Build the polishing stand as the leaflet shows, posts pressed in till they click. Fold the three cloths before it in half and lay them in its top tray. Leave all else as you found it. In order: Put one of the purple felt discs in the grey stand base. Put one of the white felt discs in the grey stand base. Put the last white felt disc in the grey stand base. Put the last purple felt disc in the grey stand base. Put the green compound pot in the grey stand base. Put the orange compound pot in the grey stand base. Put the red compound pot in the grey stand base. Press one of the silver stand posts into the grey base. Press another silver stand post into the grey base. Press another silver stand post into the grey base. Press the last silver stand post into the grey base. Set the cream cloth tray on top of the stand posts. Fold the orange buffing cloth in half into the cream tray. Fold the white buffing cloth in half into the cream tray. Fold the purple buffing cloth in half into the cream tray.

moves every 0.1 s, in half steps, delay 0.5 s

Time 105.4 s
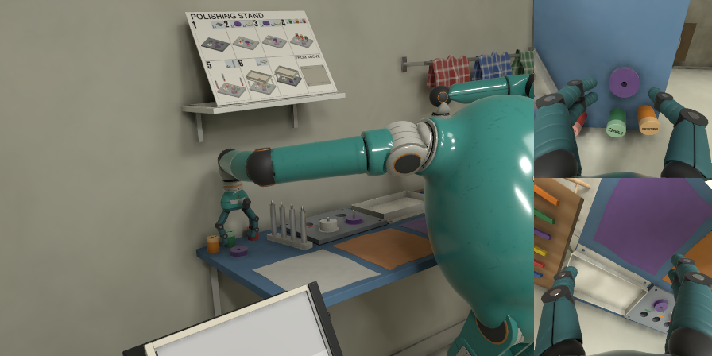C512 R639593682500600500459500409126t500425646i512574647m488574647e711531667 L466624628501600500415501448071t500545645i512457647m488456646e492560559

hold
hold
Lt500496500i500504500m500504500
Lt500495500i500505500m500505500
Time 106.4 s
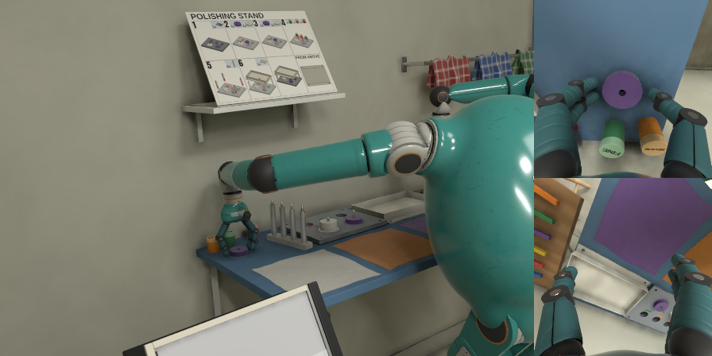C512 R639593682500600500459500409126t500425646i512574647m488574647e711531667 L465632629500600500415501447066t500542646i512459647m488459646e493563560

Lt500495500i500505500m500505500
Lt500499500i500505500m500501500
Lt500497500i500502500m500502500
Lt500493498i500504499m500504499
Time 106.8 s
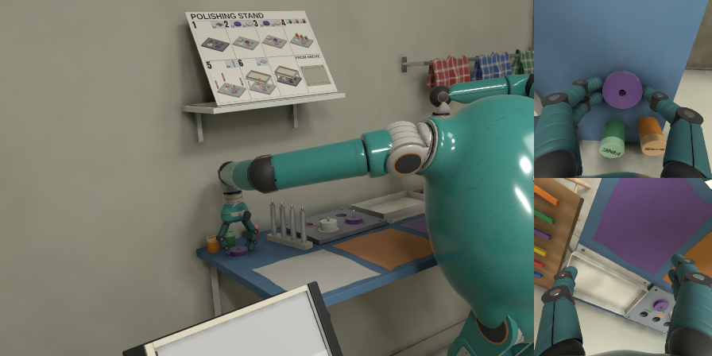C512 R639593682500600500459500409126t500425646i512574647m488574647e712531667 L465632629500600500415501447055t500536646i512464647m488464646e493563560

Lt500490498i500506499m500506499
Lm500506499
Lt500491498i500507498m500507499
Lt500491498i500508498m500508499
hold
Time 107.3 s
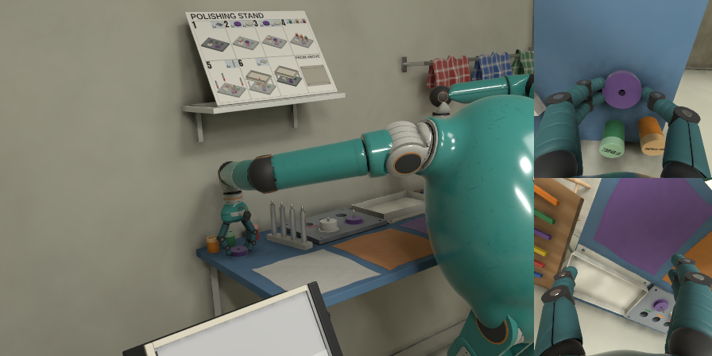C512 R639593682500600500459500409126t500425646i512574647m488574647e712531667 L465632629500600500415501447049t500534646i512468647m488467647e493563560

Li500507499
L502492499
L502480499
L505464496
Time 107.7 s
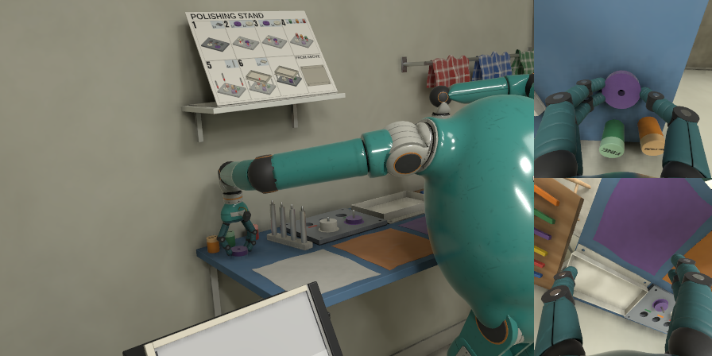C512 R639593682500600500459500409126t500425646i512574647m488574647e711531667 L465632629500600500415501447045t500531645i512469646m488468646e493563560

L512454492
L530456481
L549464475
L564474470
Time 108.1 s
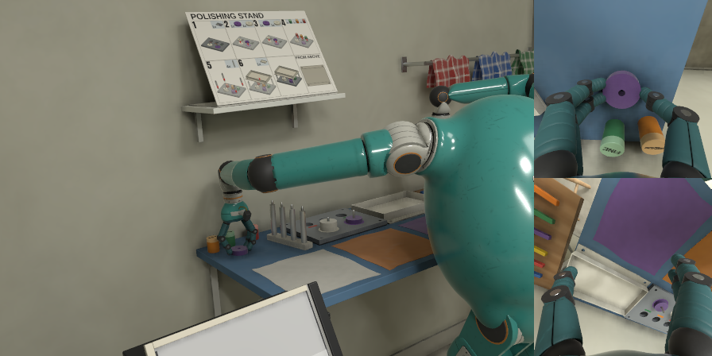C512 R639593682500600500459500409126t500425646i512574647m488574647e711531667 L465631628500600500415501447044t500531645i512470646m488469646e493563560

L567482469
L567488469
L569488468
L567488469
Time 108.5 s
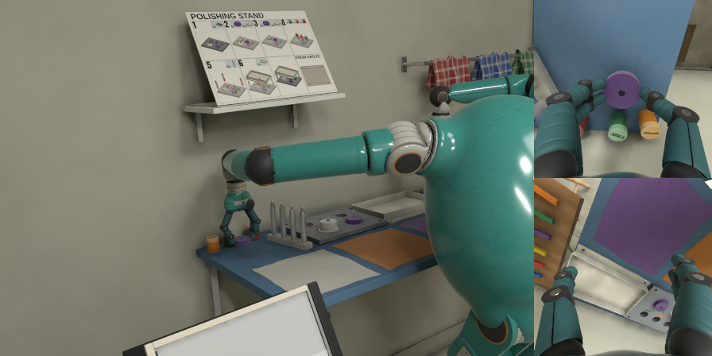C512 R639593682500600500459500409126t500425646i512574647m488574647e712531667 L470622626500600501415500447044t500531645i512470646m488469646e492557556

L567488469
L567488469
L568488471
L569488474
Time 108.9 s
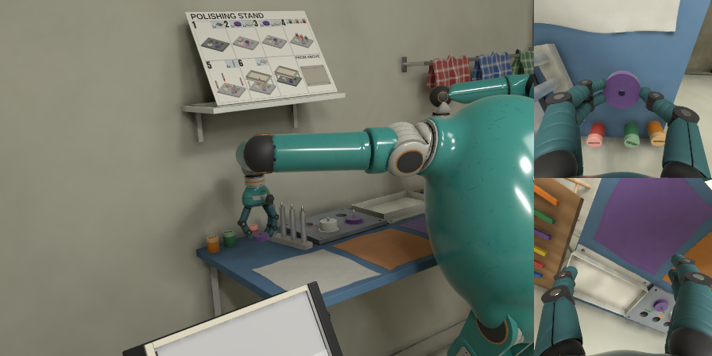C512 R639593682500600500459500409126t500425646i512574647m488574647e712531667 L484619619500600501415500447044t500531645i512470646m488469646e492549547

L571488480
L574490494
L571492510
L570494525
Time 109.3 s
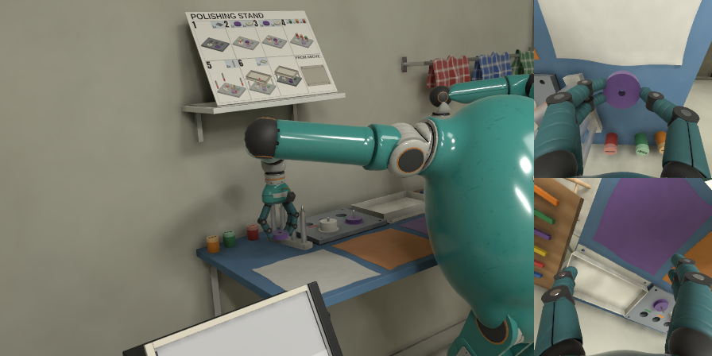C512 R639593682500600500459500409126t500425646i512574647m488574647e711531667 L499616612499600500415500448044t500531645i512470646m488469646e493539541

L567496534
L565498541
L565498543
L564498544
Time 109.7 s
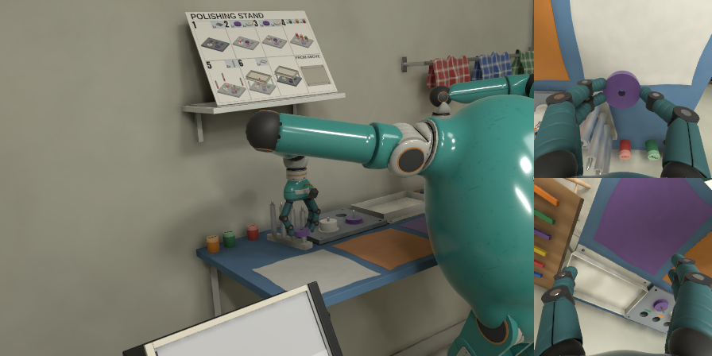C512 R639593682500600500459500409126t500425646i512574647m488574647e711530667 L515614609500600501415500448044t500531645i512470646m488469646e494535540

L560498545497502499500
L556498553497504499500
L549498557500506500500
L540500562503508501500
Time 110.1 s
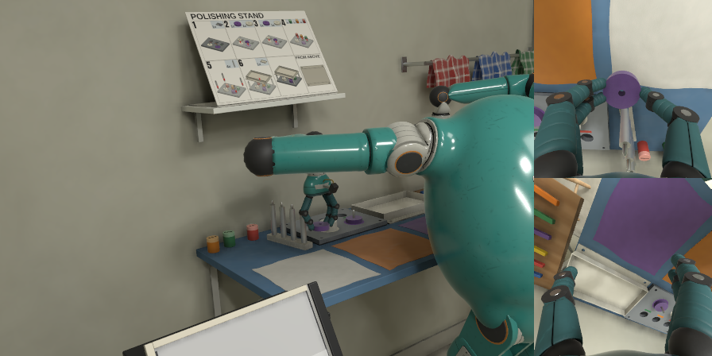C512 R639593682500600500459500409126t500425646i512574647m488574647e711531667 L529613617500600501415500447044t500531645i512470646m488469646e492551550

L534502569500508500500
L528502571500508500500
L526502571500510500500
L526502571503510501500
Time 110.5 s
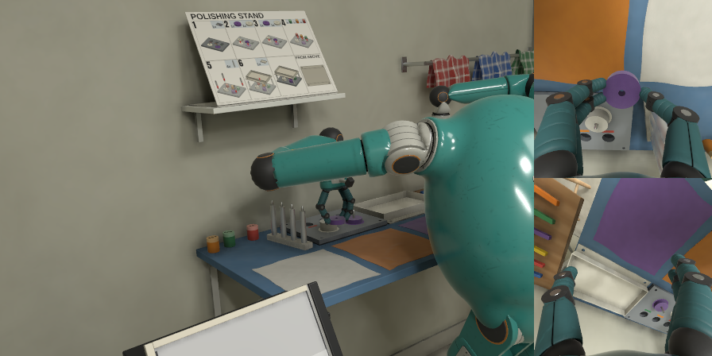C512 R639593682500600500459500409126t500425646i512574647m488574647e711531667 L542613627501600500414500449044t500531645i512470646m488469646e494564568

L526502571503510501500
L526500571500510500500
L528500571500510500500
L528502569503510501500
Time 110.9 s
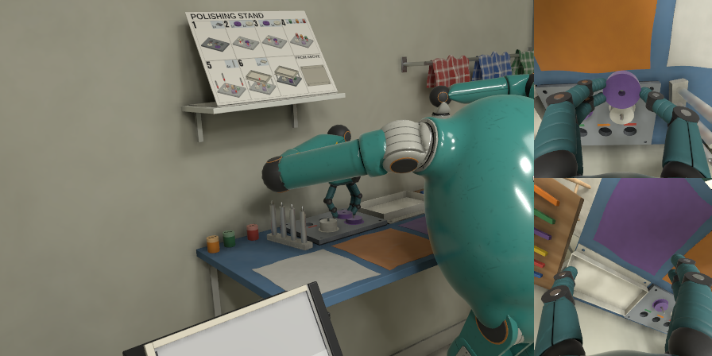C512 R639593682500600500459500409126t500425646i512574647m488574647e711530667 L548613642500600500411500454044t500531645i512470646m488469646e501569585

L524502564503508501500
L521500556502508499500
L517502543500506500500
L510502528500504500500
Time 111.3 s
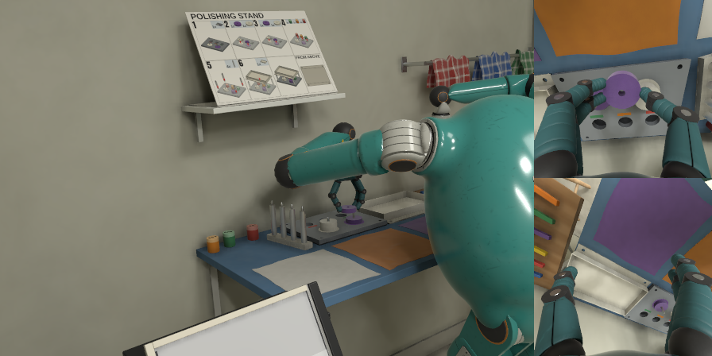C512 R639593682500600500459500409126t500425646i512574647m488574647e711530667 L554613658500600499408500461044t500531645i512470646m488469646e509571599

L506500519
hold
hold
L500500500
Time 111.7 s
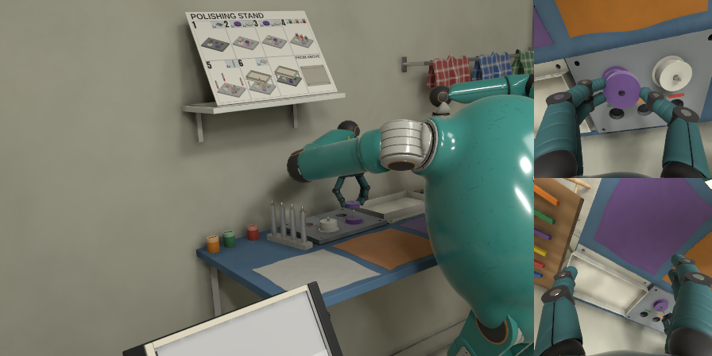C512 R639593682500600500459500409126t500425646i512574647m488574647e711530667 L559614671500600500406500467044t500531645i512470646m488469646e518570610

hold
hold
L500504500
L499510498
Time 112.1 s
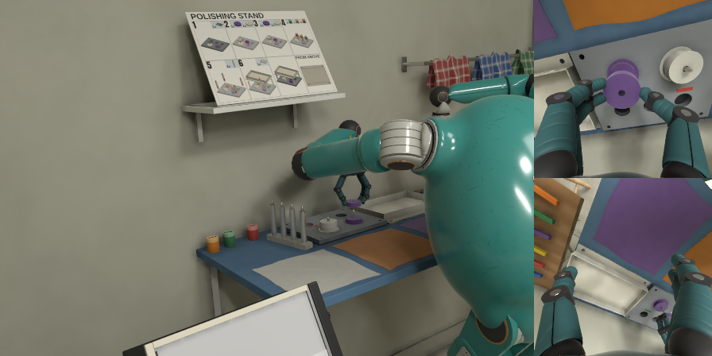C512 R639593682500600500459500409126t500425646i512574647m488574647e711531667 L560614674500600500405500468044t500531645i512470646m488469646e522569613

L499512498
L497512499
L498512501
L500512500
L502510499
L500510500
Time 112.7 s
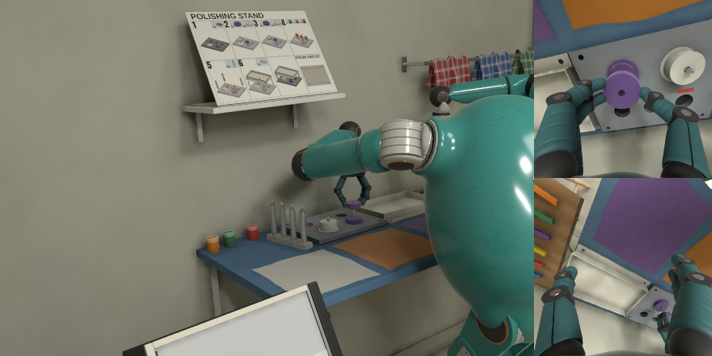C512 R639593682500600500459500409126t500425646i512574647m488574647e712531667 L560615674500600500405500468044t500531645i512470646m488469646e522570613

L500512500
L500512500
L500512500
L500512500
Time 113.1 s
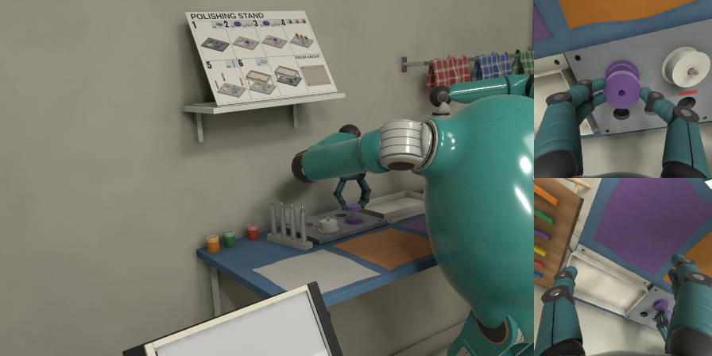C512 R639593682500600500459500409126t500425646i512574647m488574647e712531667 L560618674500600500405500468044t500531645i512470646m488469646e522571612

L500512500
L500512500
L500512500
L502510499
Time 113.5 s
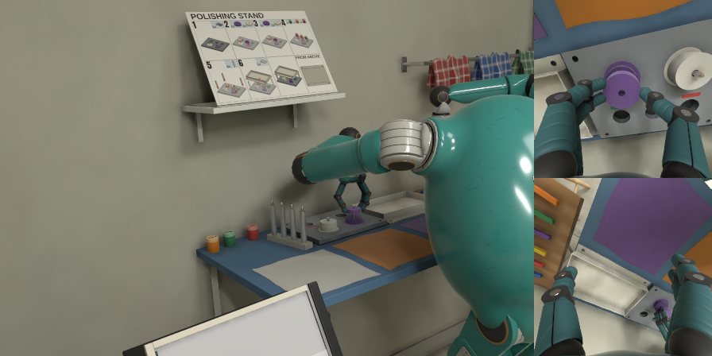C512 R639593682500600500459500409126t500425646i512574647m488574647e712531667 L560620674500600500405500468044t500531645i512470646m488469646e522572612

L502510499
L500512500
L500512500
hold
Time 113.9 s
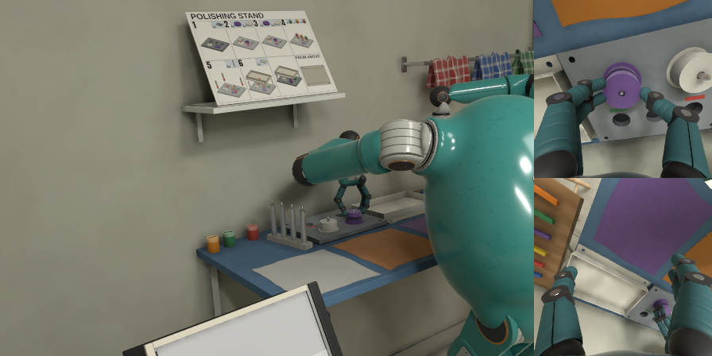C512 R639593682500600500459500409126t500425646i512574647m488574647e712531667 L560623674500600500405500468044t500531645i512470646m488469646e522573612

hold
L500500500
hold
hold
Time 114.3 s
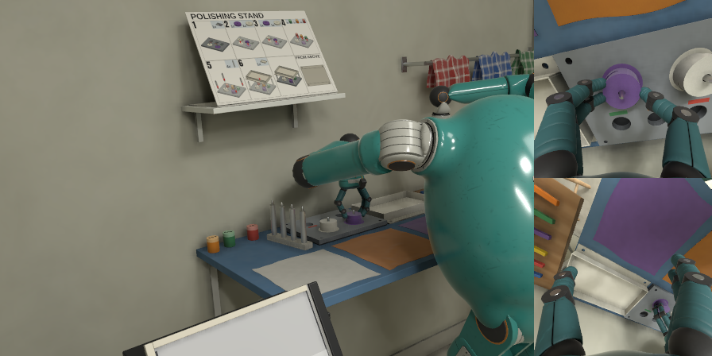C512 R639593682500600500459500409126t500425646i512574647m488574647e711531667 L560625674500600500405500468044t500531645i512470646m488469646e522574611

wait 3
Lt500495499i500503499m500504499
Lt500499500i500501500m500501500
Lt500501500i500499500m500499500
Lt500503500i500497500m500497500
Lt500504500i500496500m500496500
Lt500507500i500492500m500493500
Lt500509500i500491500m500491500
hold
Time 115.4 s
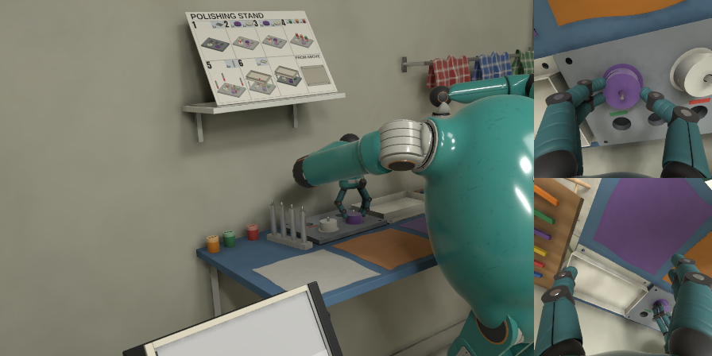C512 R639593682500600500459500409126t500425646i512574647m488574647e711531667 L560625674500600500405500468045t500532645i512470646m488469646e522575611

hold
Li500498500
hold
hold
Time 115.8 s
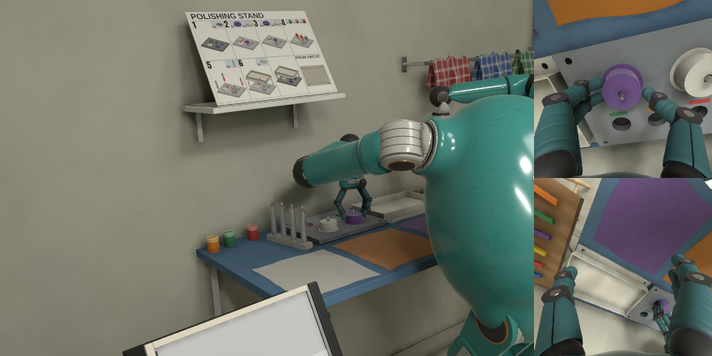C512 R639593682500600500459500409126t500425646i512574647m488574647e711531667 L560625674500600500405500468056t500537645i512464646m488464646e522575611

L499492498
L499480498
L498464501
L496454501t500499500m500501500
L480448503503498501500
L461452505503496501500i500501500
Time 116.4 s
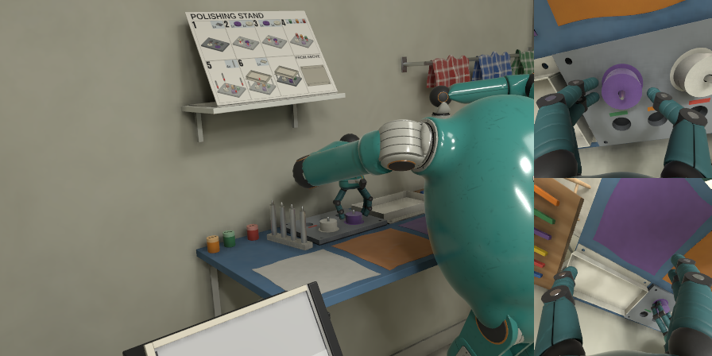C512 R639593682500600500459500409126t500425646i512574647m488574647e712531667 L560625674500600500405500468067t500543645i512459646m488458646e522575611

L443466507503494503500t500496500i500504500m500503500
L431484509505492502500t500498500i500502500m500502500
L427492510505490502500t500496500i500503500m500503500
L427492510505490502500t500499500i500501500m500500501
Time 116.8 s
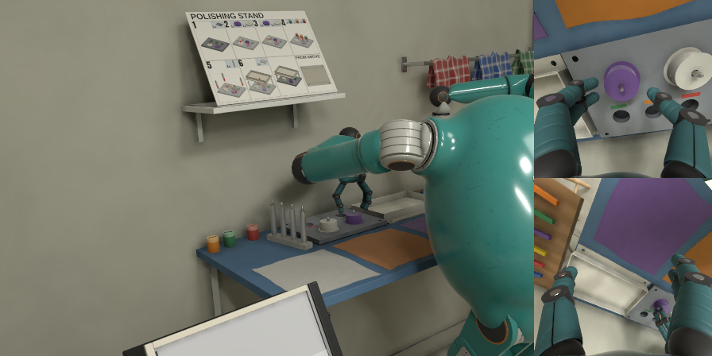C512 R639593682500600500459500409126t500425646i512574647m488574647e712531667 L560617674500600500405500468067t500543645i512459646m488458646e520570612

L427492510506492504500t500496500i500503500m500503500
L427494510506492504500t500499500i500501500m500501500
L427494510507490502500t500496500i500503500m500503500
L429492509507490502500t500499500i500500501m500501500
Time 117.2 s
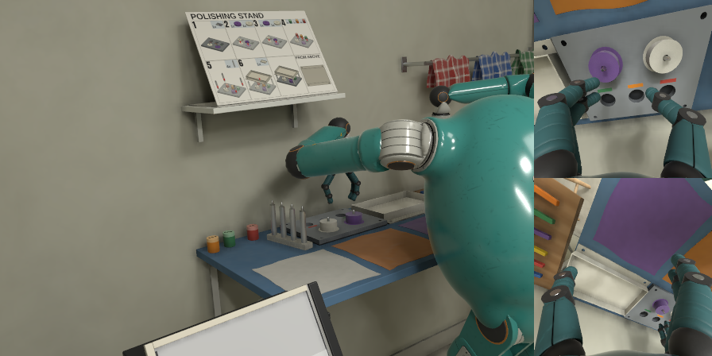C512 R639593682500600500459500409126t500425646i512574647m488574647e712531667 L549611675499600503407500464063t500540645i512461646m488460646e517567609

L429492509505492502500t500496500i500503500m500503500
L427492508506492504500t500499500i500501500m500501500
L427494504506492504500t500496500i500503500m500503500
L427496497505492502500t500501500i500501500m500501500
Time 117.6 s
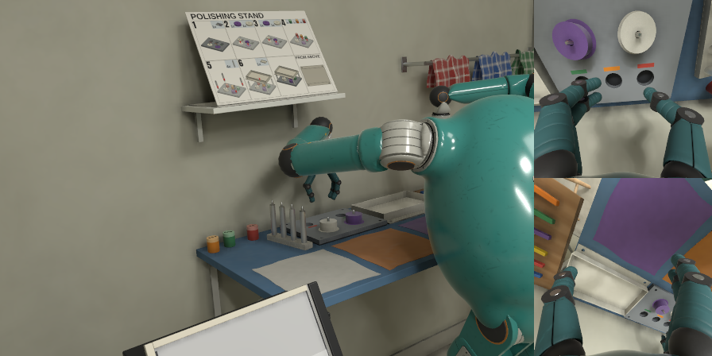C512 R639593682500600500459500409126t500425646i512574647m488574647e712531667 L533609677496600507409499458058t500538645i512462646m488462647e512564605

L432498487504494501500
L431498477
L434498468
L437498462
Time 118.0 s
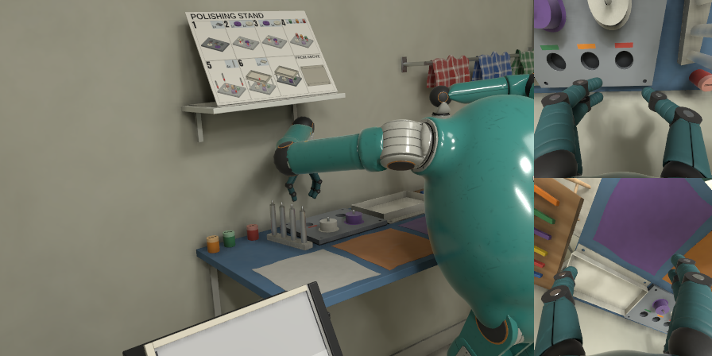C512 R639593682500600500459500409126t500425646i512574647m488574647e712531667 L518607679494599510412500452054t500535645i512464647m488464647e509562601

L438502462
L437502462
L437500462
L436500461
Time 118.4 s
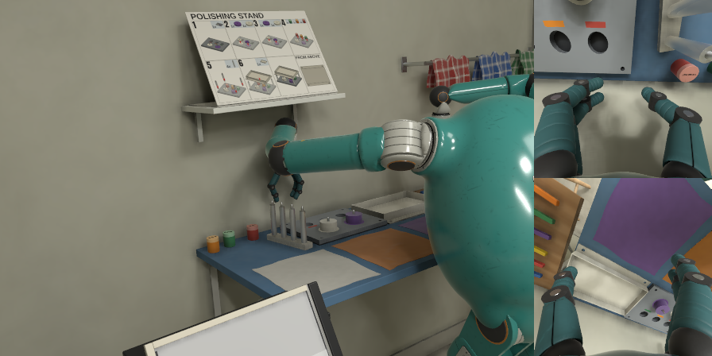C512 R639593682500600500459500409126t500425646i512574647m488574647e712531667 L502607677492599513415500448053t500535645i512465647m488465647e505561596

L438502462
L439504464
L442510465500510500500
L449518467500520500500
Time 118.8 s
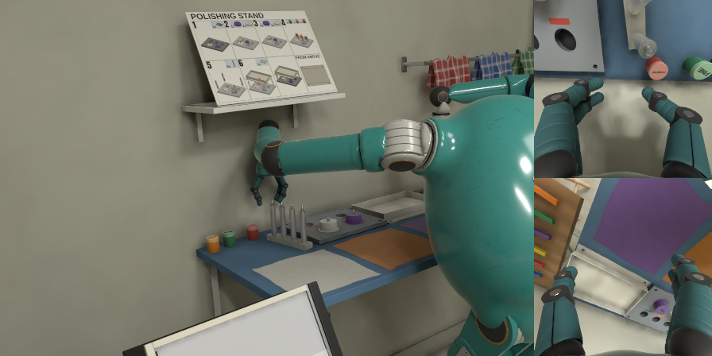C512 R639593682500600500459500409126t500425646i512574647m488574647e712531667 L489606669492599513415500448053t500536645i512465647m488465647e500559588

L451522468501526502500
L456526471501528502500
L457526472500530500500
L460526476500530500500
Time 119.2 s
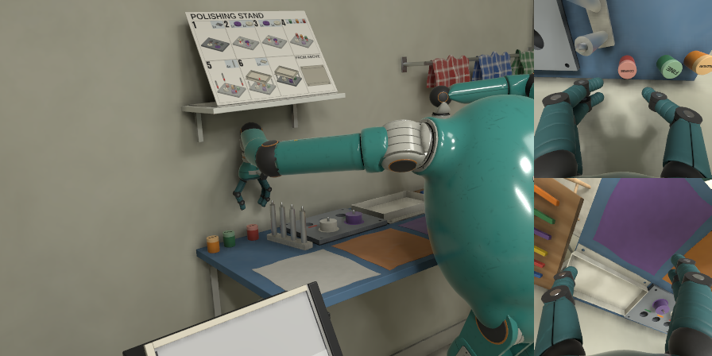C512 R639593682500600500459500409126t500425646i512574647m488574647e712531667 L475607661492599513414500448053t500536645i512465647m488465647e497558581

L468522479500524500500
L473518482500520500500
L481512487500514500500
L489508493501508502500
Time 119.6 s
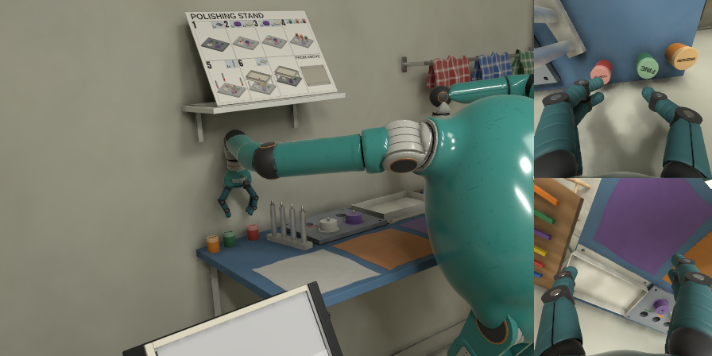C512 R639593682500600500459500409126t500425646i512574647m488574647e712531667 L465611654494599514407500464053t500536645i512465647m488465647e496559577

hold
L497500499
hold
hold
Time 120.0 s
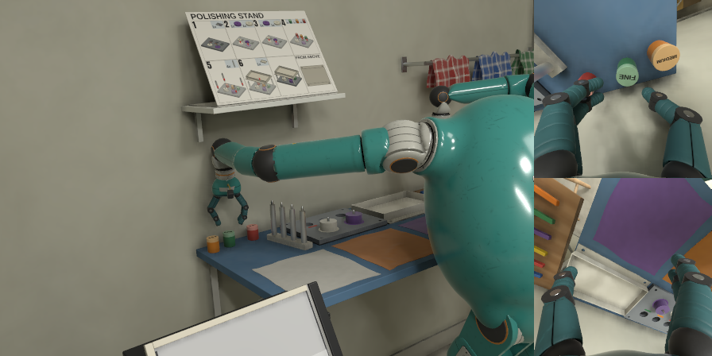C512 R639593682500600500459500409126t500425646i512574647m488574647e712531667 L457616649498599515402500482053t500536645i512465647m488465647e496560576

L500504500
L502508499
L502514499
L502518499499500498500m500501500
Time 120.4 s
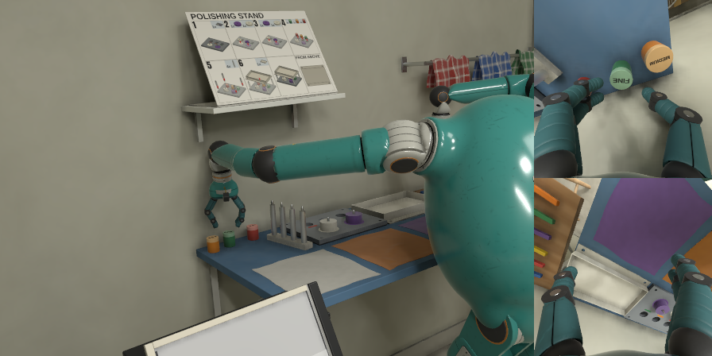C512 R639593682500600500459500409126t500425646i512574647m488574647e712531667 L456617648497599515401500486053t500536645i512465647m488465647e496560575

L500524500
L500526500
L501524497
L501518497
L500512500
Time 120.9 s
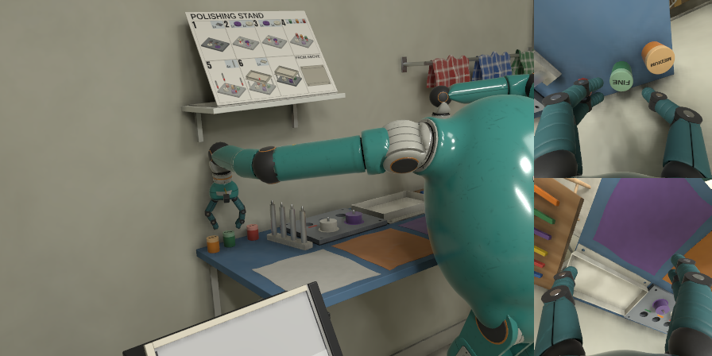C512 R639593682500600500459500409126t500425646i512574647m488574647e711531667 L456619648497599515401500486053t500536645i512465647m488465647e496562575

L500508500
hold
hold
hold
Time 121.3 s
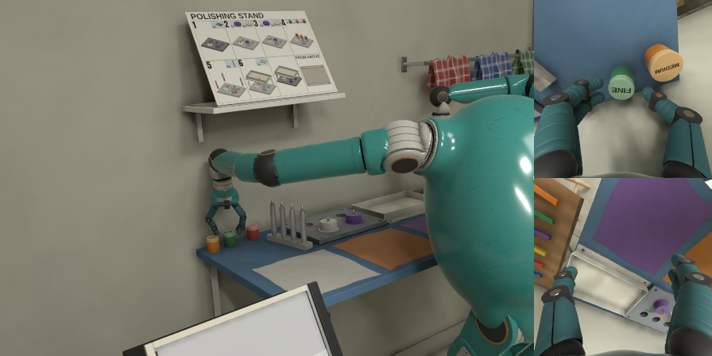C512 R639593682500600500459500409126t500425646i512574647m488574647e711531667 L456624648498599515401500486053t500536645i512465647m488466647e496563576

Lt500495500i500505500m500505500
hold
Lt500495500i500505500m500505500
Lt500495500i500505500m500505500
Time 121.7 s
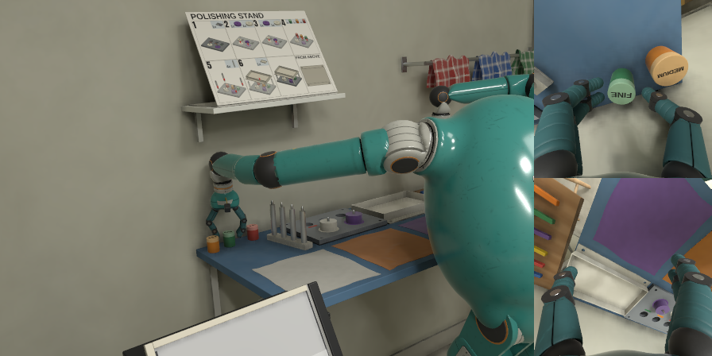C512 R639593682500600500459500409126t500425646i512574647m488574647e711531667 L456625648498599515401500486053t500536645i512465647m488466647e496564576

Lt500495500i500505500m500505500
Lt500495500i500505500m500505500
Lt500495500i500505500m500505500
Lt500495500i500505500m500505500
Lt500495500i500501500m500505500
